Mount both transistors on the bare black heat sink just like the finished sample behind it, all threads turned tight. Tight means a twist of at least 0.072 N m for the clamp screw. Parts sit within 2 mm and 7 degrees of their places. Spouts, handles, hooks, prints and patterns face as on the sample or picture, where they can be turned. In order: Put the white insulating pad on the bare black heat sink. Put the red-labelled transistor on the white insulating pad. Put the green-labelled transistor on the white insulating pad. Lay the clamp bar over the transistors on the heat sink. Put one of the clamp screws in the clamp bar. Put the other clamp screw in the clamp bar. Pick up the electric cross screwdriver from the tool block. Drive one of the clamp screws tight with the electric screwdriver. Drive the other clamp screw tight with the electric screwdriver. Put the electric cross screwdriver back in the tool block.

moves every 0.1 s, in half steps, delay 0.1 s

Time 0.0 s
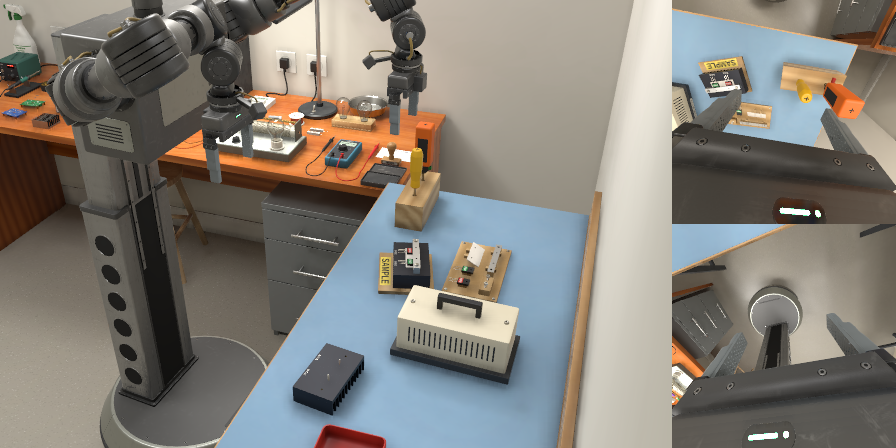C531 R447656564500600500458500409110e429579506 L538660626500600500542500591110e514578682

hold
B501500497
B505500488
B509500475
R501502496 B514500461
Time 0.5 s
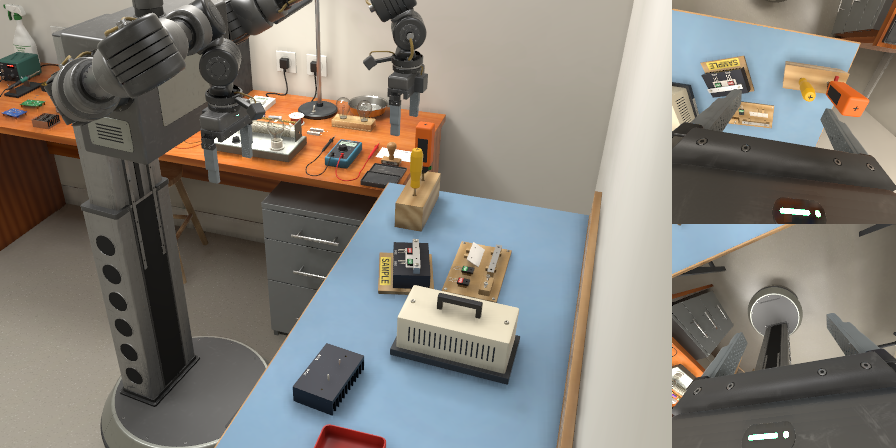C531 R446655563500600500456500410110e428579505 L539659623500600500544500590110e516578680

R501502493 L502502491 B518499451
B521499441
B523499435
B526498429
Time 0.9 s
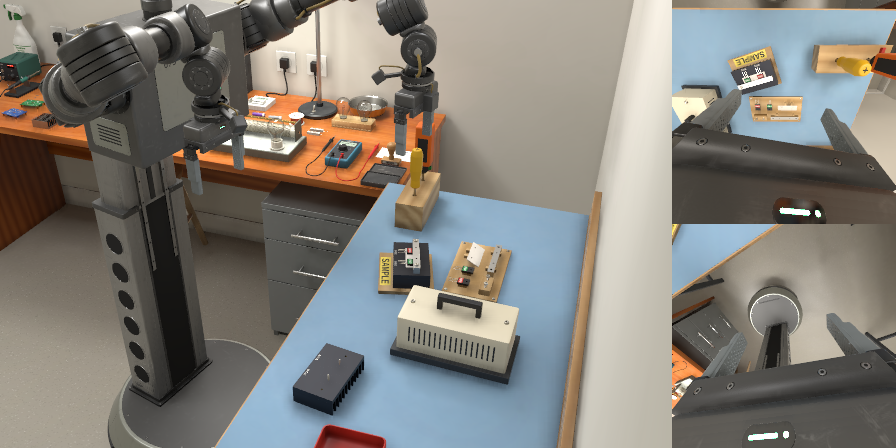C531 R441656550500600500443500418110e415579497 L541660595500600500557500582110e526578658

L497498500 B528498423
B528498423
B528498424
B528498426
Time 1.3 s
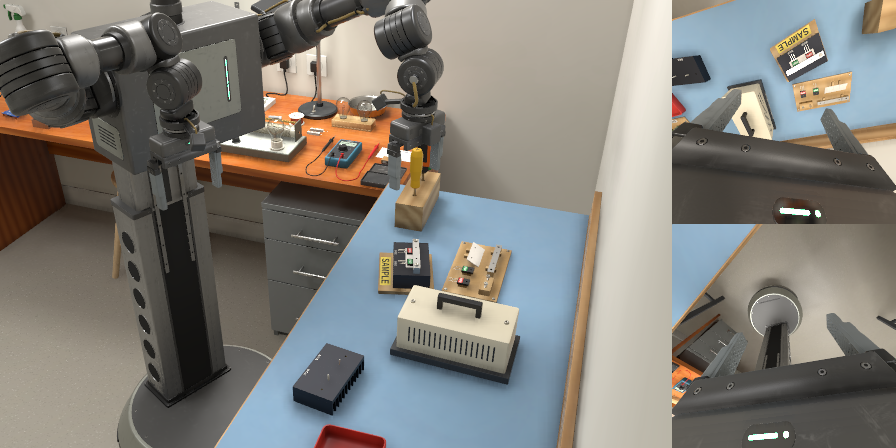C531 R429656534500600500426500433110e392579489 L537660555500600500574500567110e537578620

B526498430
B523498436
B520499445
B517499456
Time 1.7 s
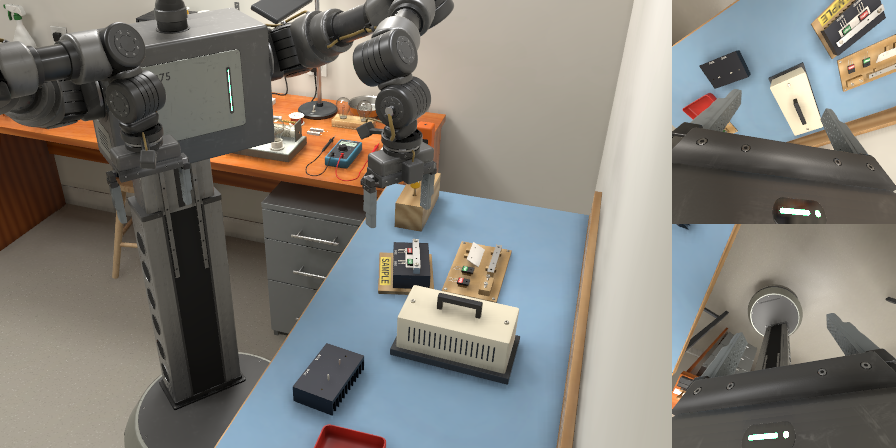C531 R416656522500600500414500450110e370579485 L526660520500600500586500551110e539578583

L502500504 B513499467
B508499477
B503500490
R502498504 L502498507
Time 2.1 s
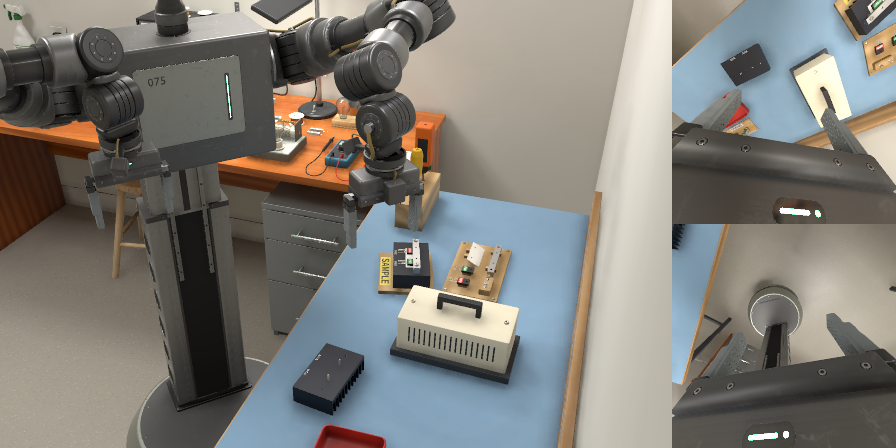C531 R410656517500600500410500457110e359579485 L519660506500600500590500543110e537578565

hold
hold
hold
hold
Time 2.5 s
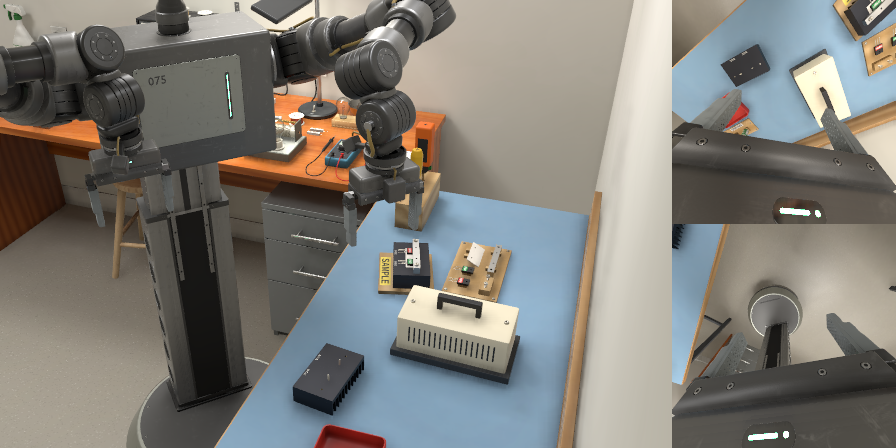C531 R410656518500600500410500457110e359579485 L519660507500600500590500543110e537578564

hold
hold
hold
hold
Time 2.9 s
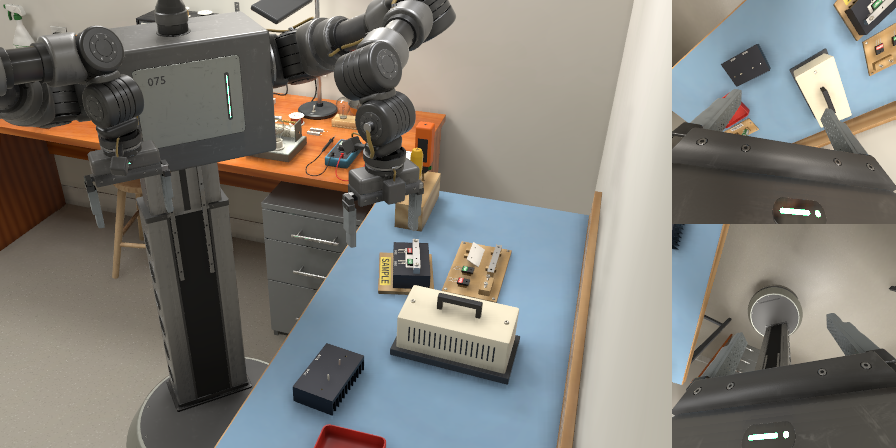C531 R410656518500600500410500457110e359579485 L519660507500600500590500543110e537578564

hold
L510506513e508494512
L522514530502498501500e520492526
L540524552503494502500e537500540
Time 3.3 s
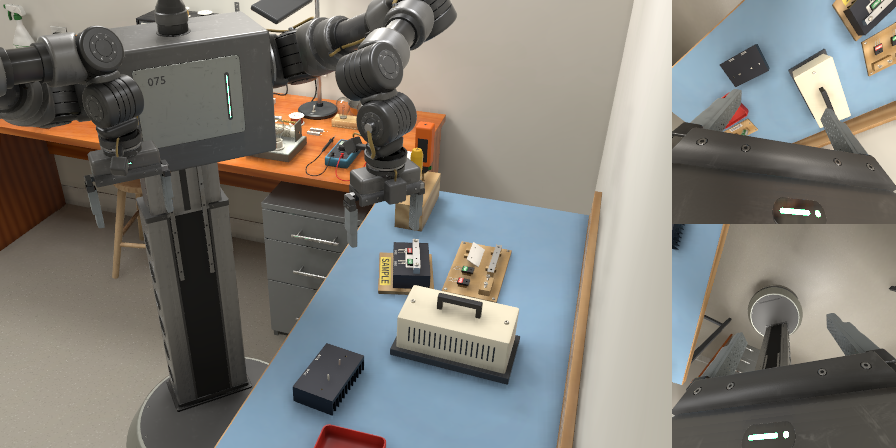C531 R410656517500600500410500457110e359579485 L520661508500600500590500543110e538577565

L553534571506488502500e552514550
L567542587509484505500e564524561
L572548596512480507478e566530568
L574548600514476508500e565536572
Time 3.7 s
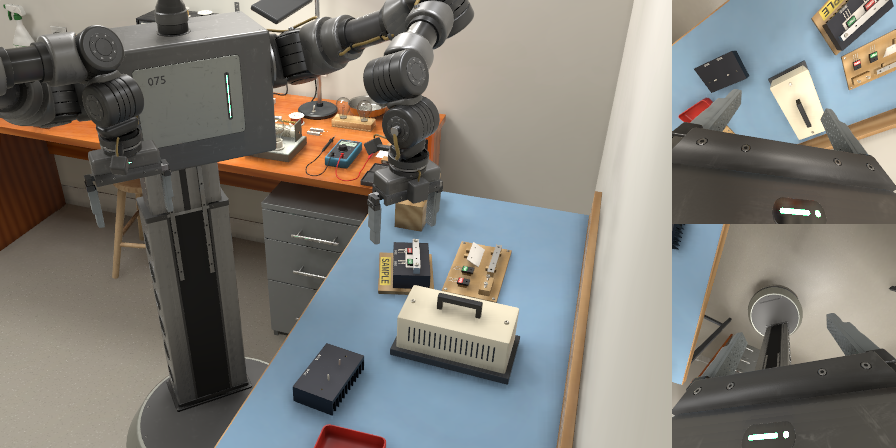C531 R410656518500600500410500457110e358579485 L533669525497600506586500552110e551581578

L574550603514472508500e561538574
L574548603514472511500e554536577
L574548603516470512500
L574548600516470512500
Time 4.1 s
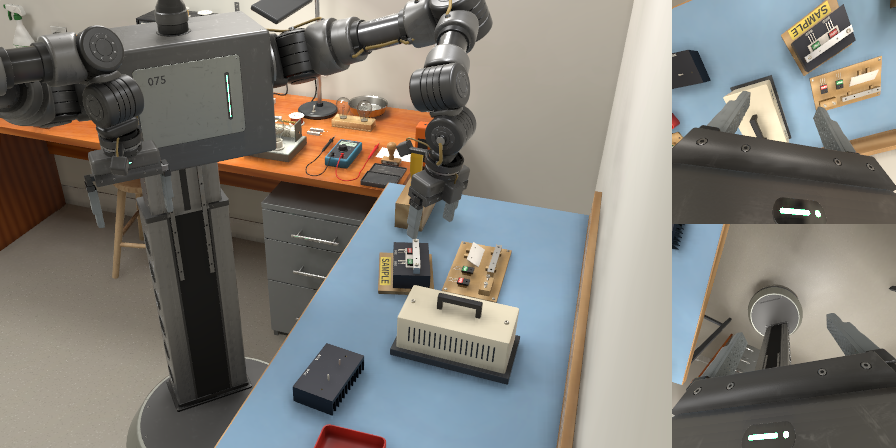C531 R410656518500600500410500457110e359579485 L548678545487598513574500567088e562588593

L572550602514468514500
L574550600512468514500
L572550602512468514500
L572552599512470514500e521540557
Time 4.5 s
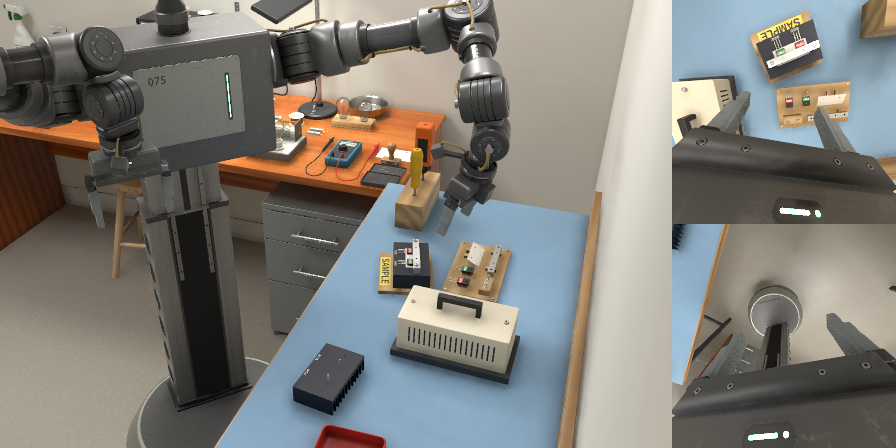C531 R410656518500600500410500457110e358579485 L561687562476595518560500580088e568595604

L567556595512474514500e515536545
L564568587507476513500e512544530
L560580579506478512500e511556519
L548588562505480509500e509568505
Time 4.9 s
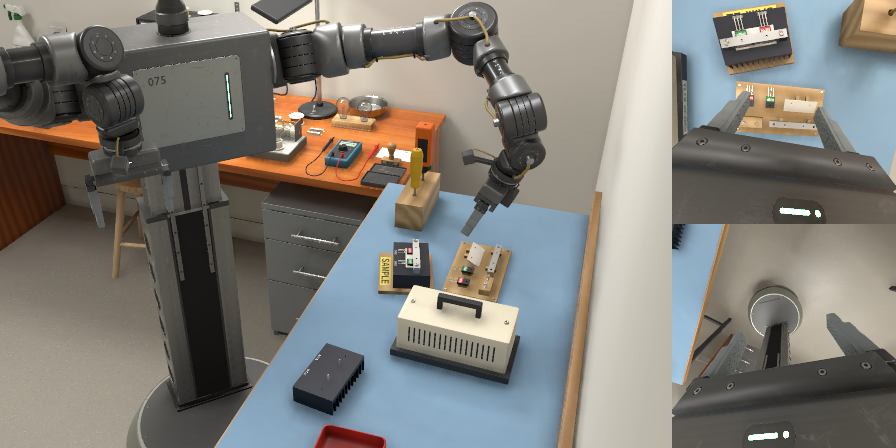C531 R410656518500600500410500457110e358579485 L574699580463591518544500590088e571604614

L533588545505486507500e505570491
L517576524502492504500e502560488
L508558512e499546492
L502534501e499528494
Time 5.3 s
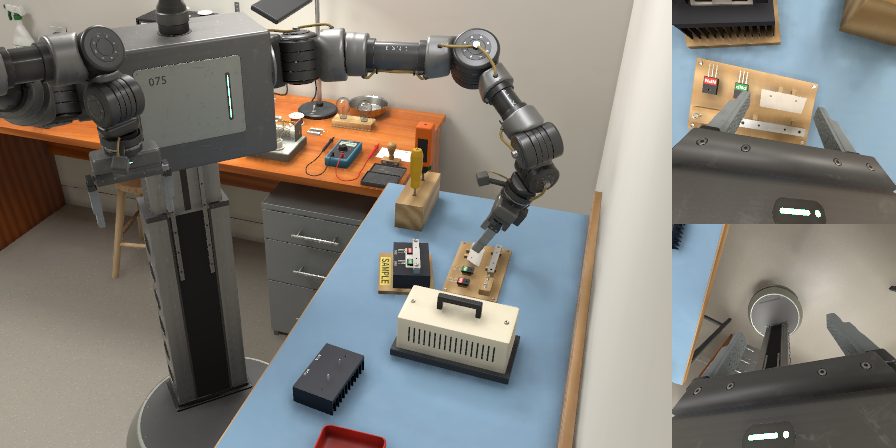C531 R410656518500600500410500457110e358579485 L580716588457589517536500593088e572617613

L500520500
L498510499
hold
L500500500
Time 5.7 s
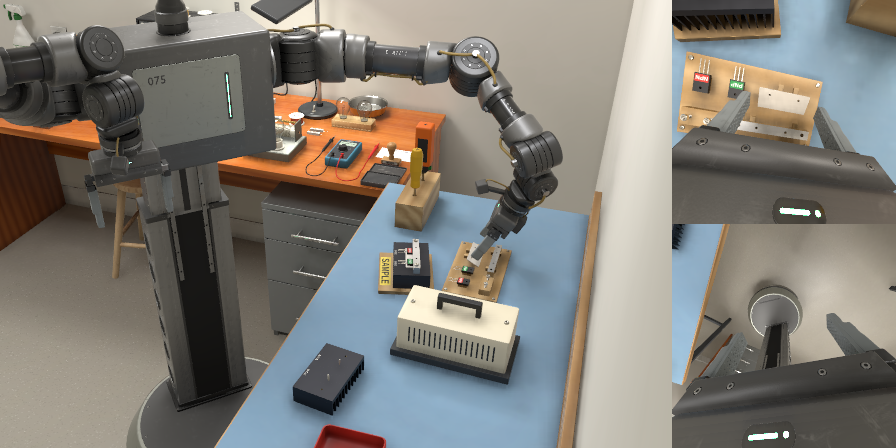C531 R410656518500600500410500457110e359579485 L580720588457589517536500593088e572621612

hold
hold
hold
L496512502502498501500
L489524504
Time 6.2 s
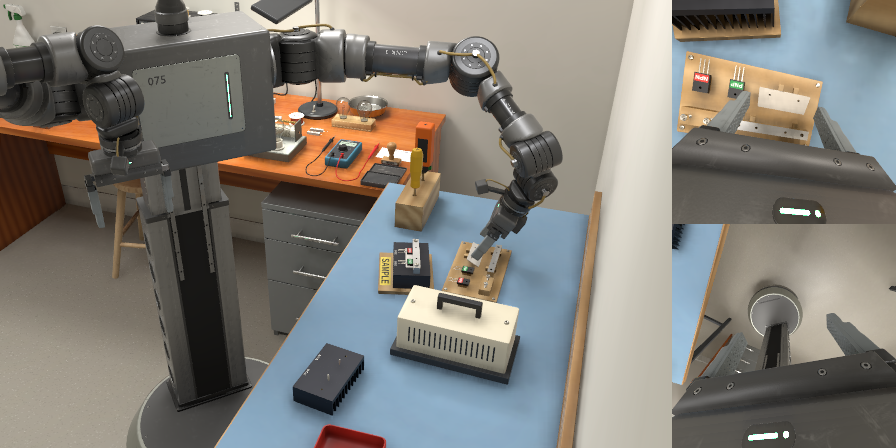C531 R410656518500600500410500457110e359579485 L580720588457589516536500593088e572621612

L486530504500498503500
L488526506
hold
L496506502
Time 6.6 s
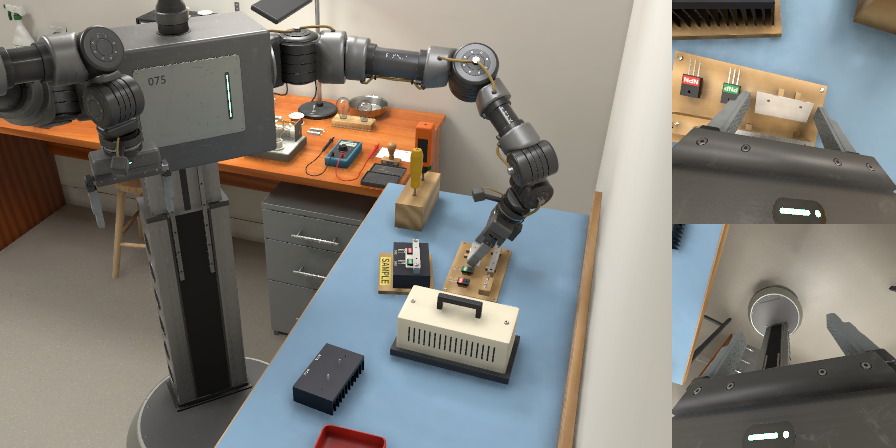C531 R410656518500600500410500457110e359579485 L578725589456588516535500594088e572624612

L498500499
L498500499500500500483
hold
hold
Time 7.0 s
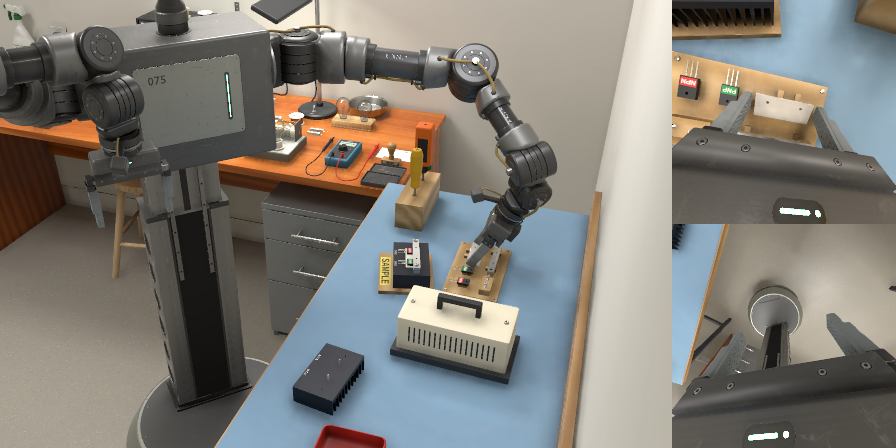C531 R410656518500600500410500457110e359579485 L578725589456588516535500594077e572625612

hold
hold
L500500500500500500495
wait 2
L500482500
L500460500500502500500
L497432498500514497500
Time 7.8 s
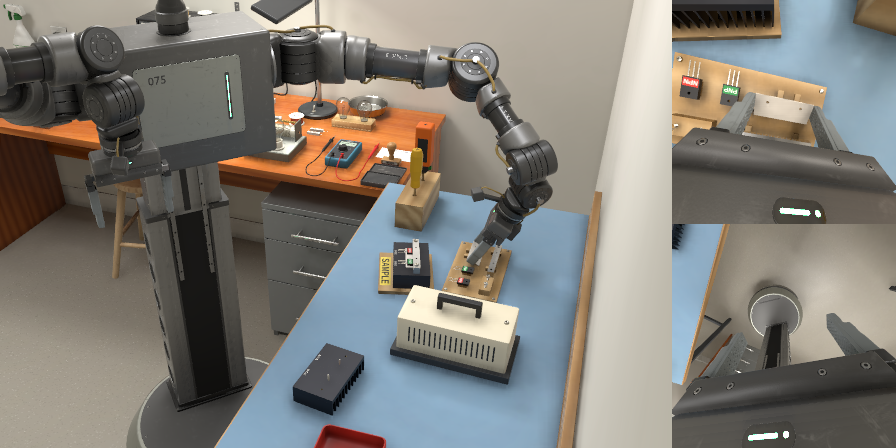C531 R410656518500600500410500457110e359579485 L578723589456588516535500594075e572624612

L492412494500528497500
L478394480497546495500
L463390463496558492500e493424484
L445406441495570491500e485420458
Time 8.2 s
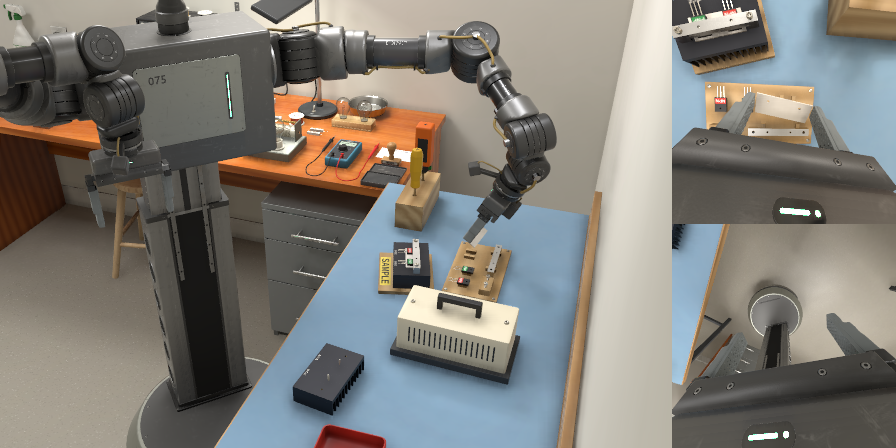C531 R410656518500600500410500457110e359579485 L575706586463590523555501584073e573614615

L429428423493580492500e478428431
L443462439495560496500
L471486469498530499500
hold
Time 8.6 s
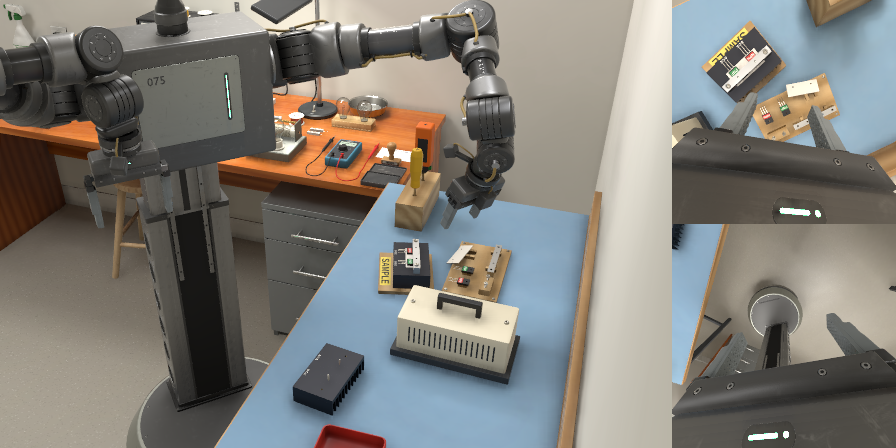C531 R410656517500600500410500457110e359579485 L564693574481592533585499552070e569601606

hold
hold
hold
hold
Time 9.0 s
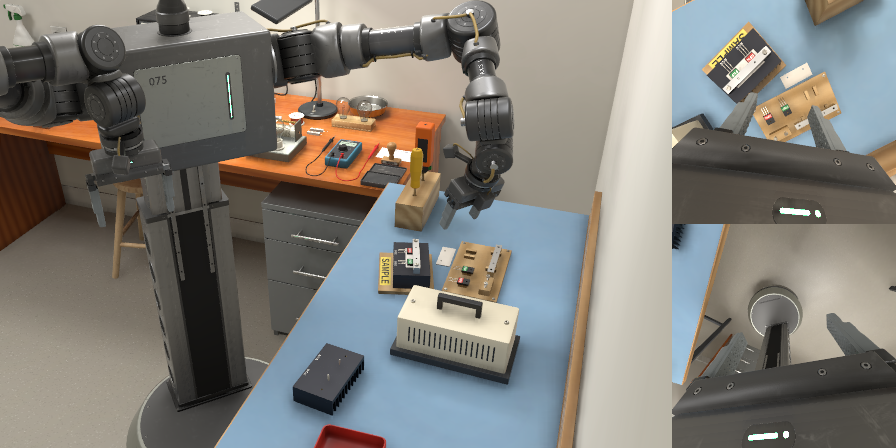C531 R410656518500600500410500457110e359579485 L564694575480592533586500551070e569601604

L496510512498498499500
L496524525497494498518
L494536539491480495500
L493542541485466490500
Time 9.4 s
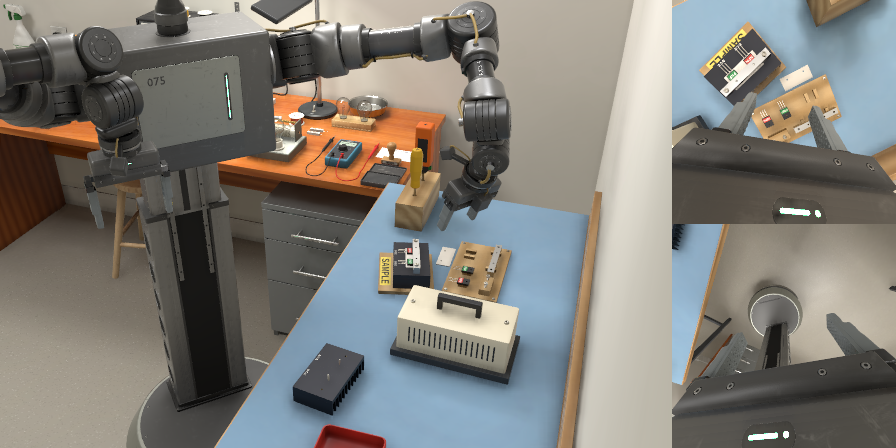C531 R410656517500600500410500457110e358579485 L563697577481593531584500554080e570602607

L492546542480454484500
L493548541479446478500
L494550539479442475500
L495552535480442474500e494554597
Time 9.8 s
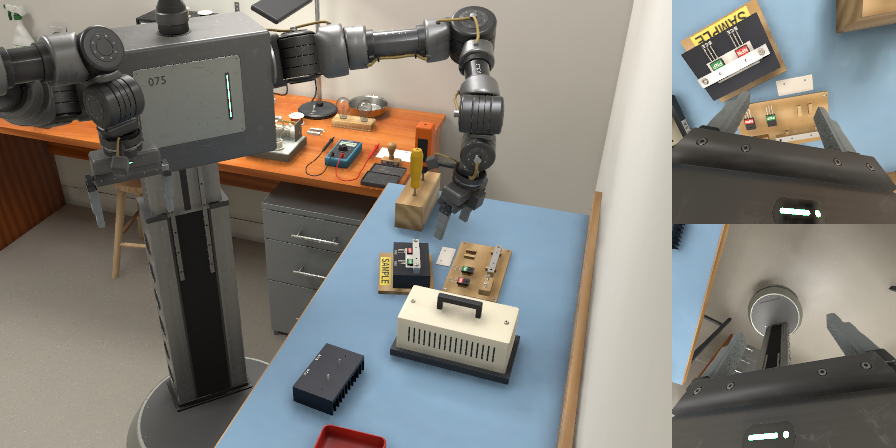C531 R410656518500600500410500457110e358579485 L562706585485598513563499578088e573609627

L498556532484448475500e494550577
L499558530489458478500e494540549
Re500498500 L501554521494474485500e497530523
L500548513e498524503
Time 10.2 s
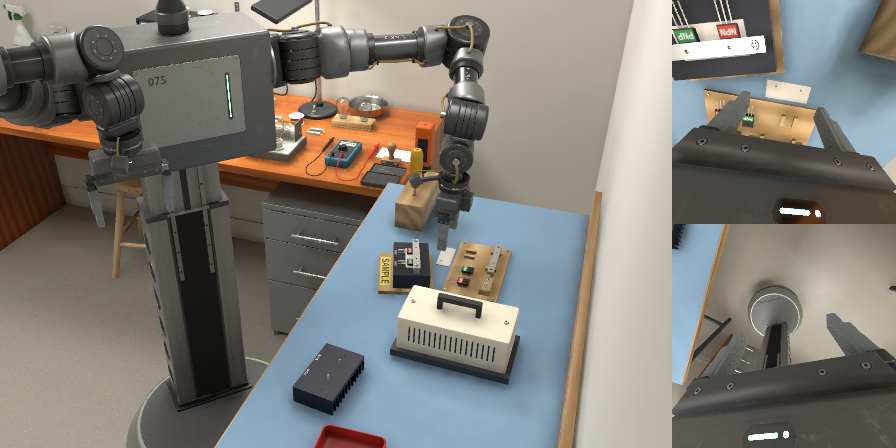C531 R410656518500600500410500457110e358579485 L562717591499600501535500594088e572618643

L499534504
L499522502
hold
hold
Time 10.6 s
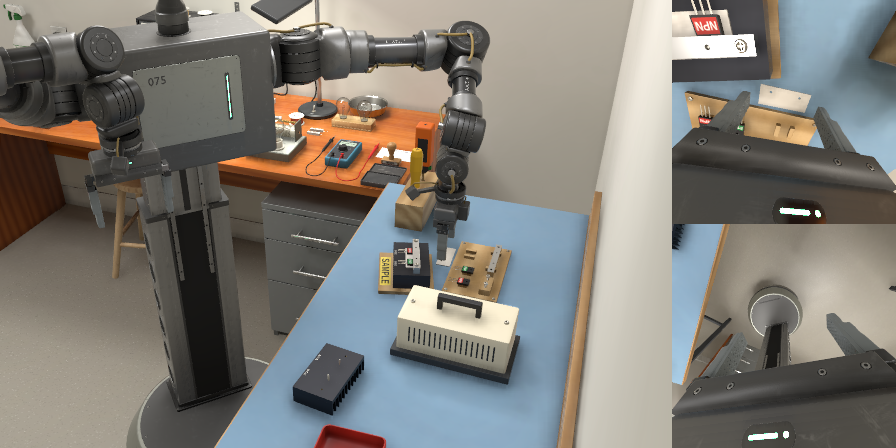C531 R410656518500600500410500457110e358578485 L562723592500600500533500595088e572622643

hold
L500512500
L500524500
L500528500
L500524500e500514497
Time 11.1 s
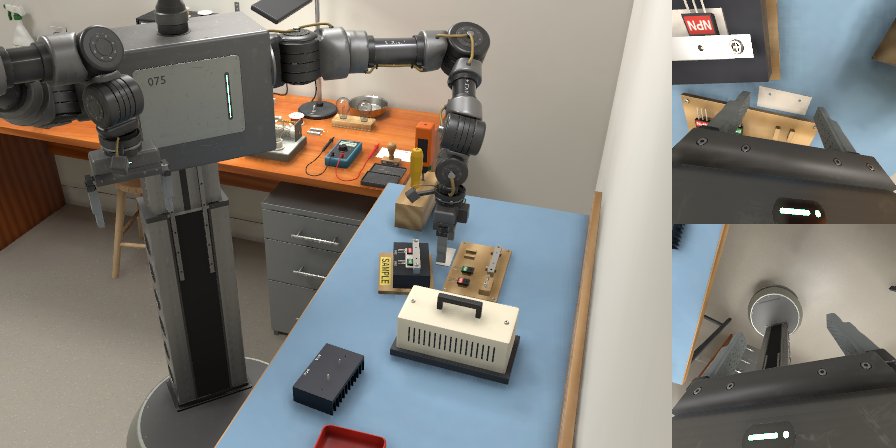C531 R410656518500600500410500457110e359578485 L562726593500600500533500595088e572622642

L500516500
hold
hold
hold
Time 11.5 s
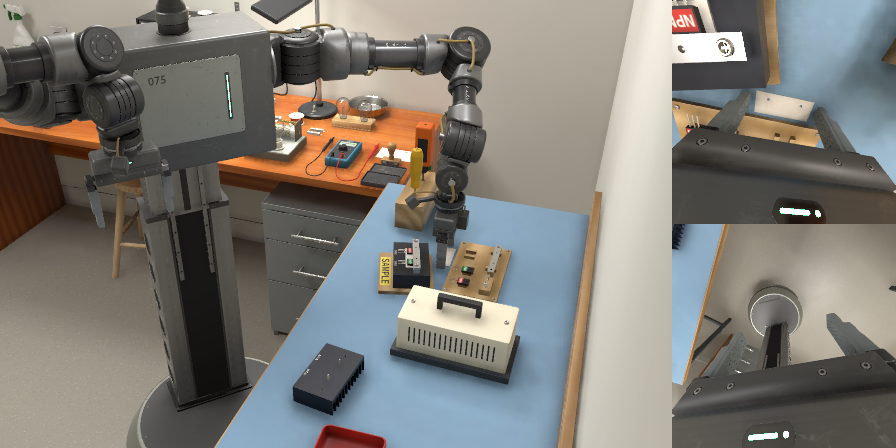C531 R410656518500600500410500457110e359578485 L562729593500600500533500594088e572624641

hold
L500500500
L500502500
L500504500
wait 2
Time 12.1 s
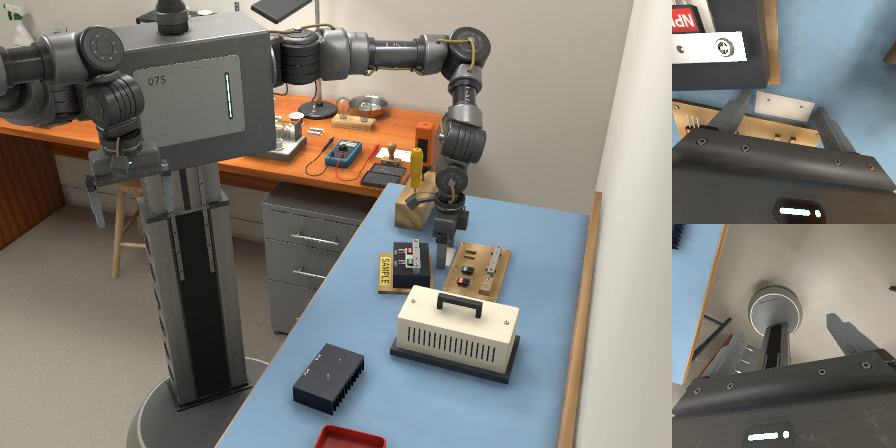C531 R410656518500600500410500457110e359578485 L562730593500600500533500594088e572625641

hold
L500500500499500502482
hold
hold
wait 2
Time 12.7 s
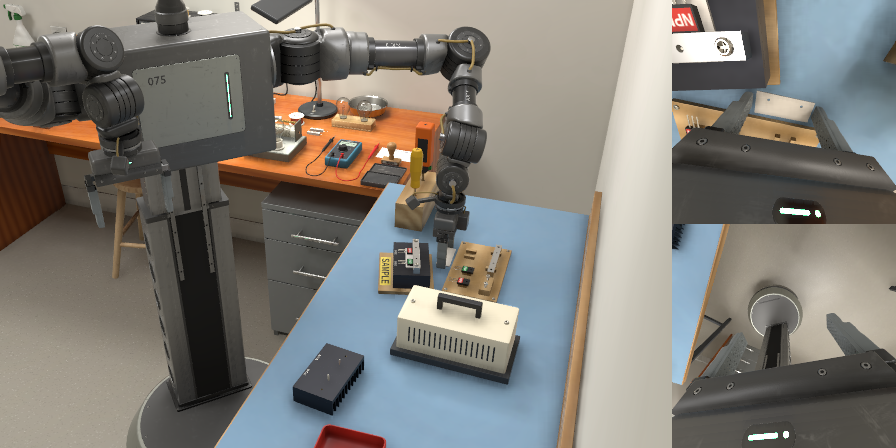C531 R410656518500600500410500457110e359578485 L562730593500600500533500594076e572625642

hold
L500500500500500500494
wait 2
L499480502
L499456502
L500432500
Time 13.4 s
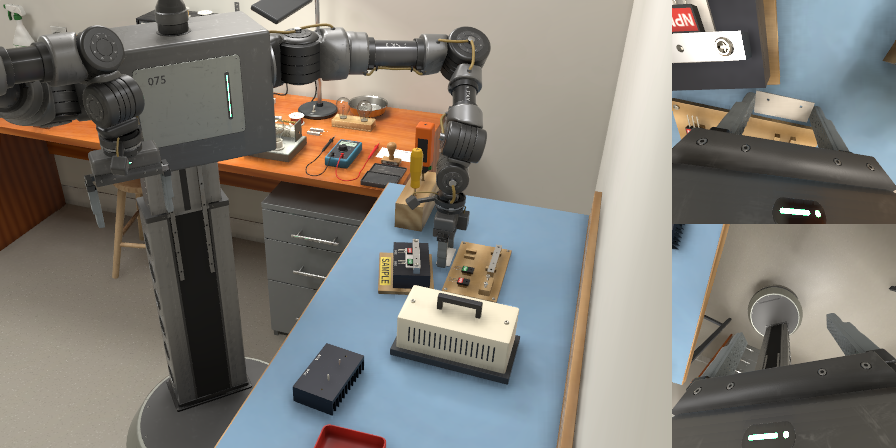C531 R410656518500600500410500457110e359578485 L562729593500600500533500594075e572624642

L498420499500502500500
L493406492503512500500
L488398480503528500500
L472398452502548501500
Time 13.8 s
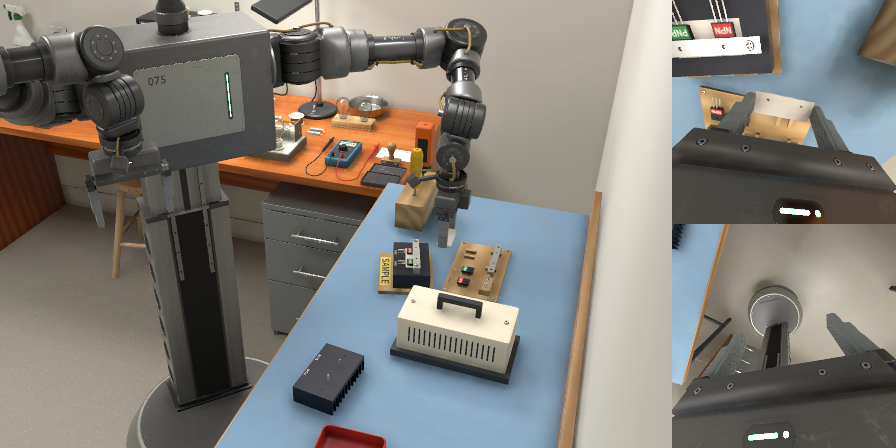C531 R410656518500600500410500457110e359578485 L562713592500600499535501594075e571621647

Re500502500 L453408424500566500500e511448419
L438434399500582500500e511430378
L430456385501594498500e502422353
L427480383502598501500e488434345
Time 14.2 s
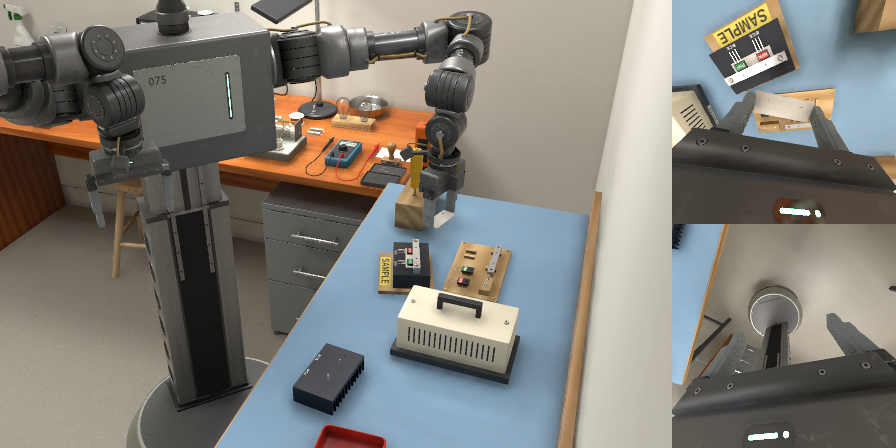C531 R410656518500600500410500457110e359579485 L554696579500600499570500571075e573611634

L429492387502600501500e479454353
L431498391499600502500e471470364
L433502395499600502500e463482370
L436500398499602502500e458486382
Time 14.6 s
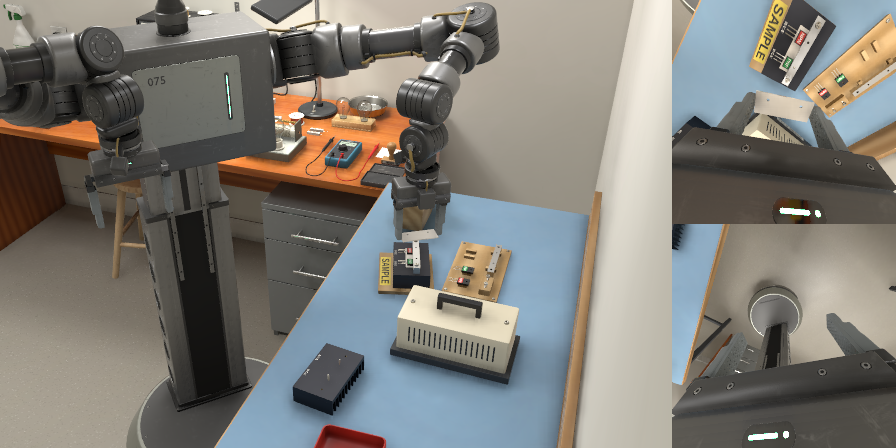C531 R410656517500600500410500457110e359579485 L540693557500600501599500511075e569601604

L436500398500602500500e452486387
L436498398498602499500e444488391
L434500396498602499500e439488397
L436500395499600502500
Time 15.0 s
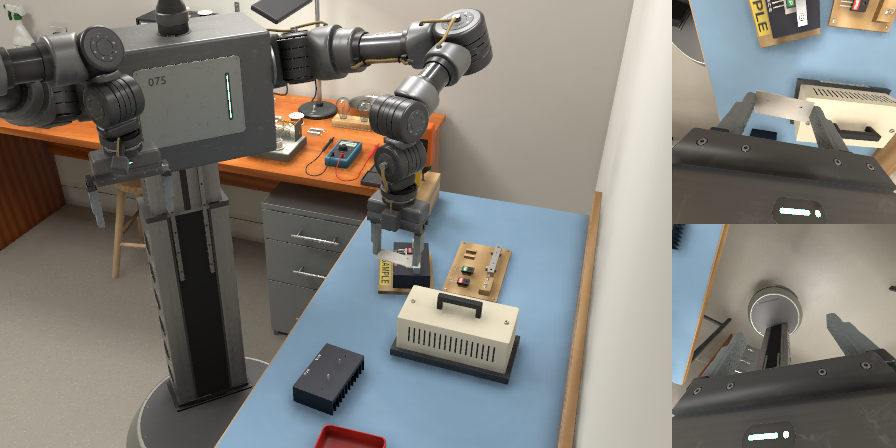C531 R410656518500600500410500457110e359579485 L527693537500600501583500445075e559598581

L433500392499602502500
L431500388500602500500
L429506384498600499500
L427518383498594499500
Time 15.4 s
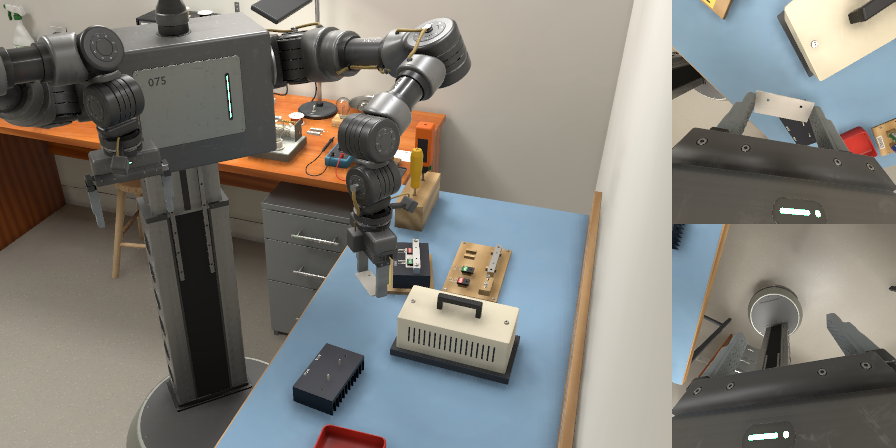C531 R410656518500600500410500457110e359579485 L514693515500600501529501404075e544597561

L430534385497588500500
L439556403499574502500
L458574428498558499500
L477574458498536499500
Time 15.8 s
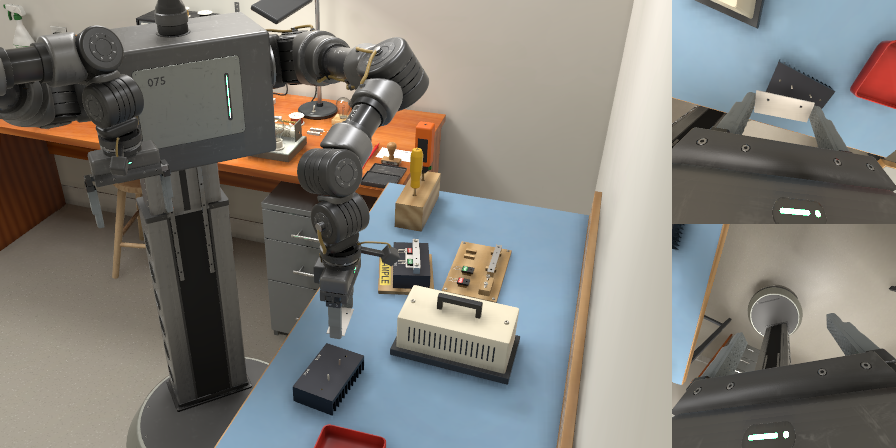C531 R410656517500600500410500457110e359579485 L500700494500600501471501404075e522602544

L491564480497518500500
L499542494
L502526501
L502514501
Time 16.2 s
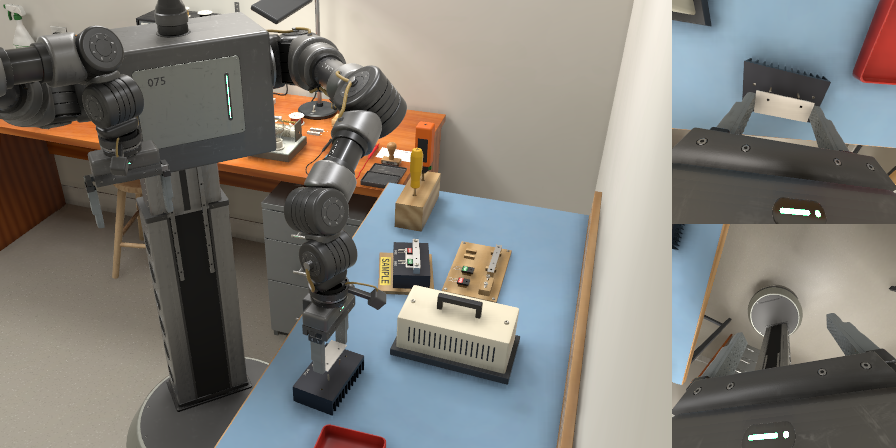C531 R410656518500600500410500457110e358579485 L496712488500600500455500411075e515612539

L502510501
L500510500
L500510500
L500510500
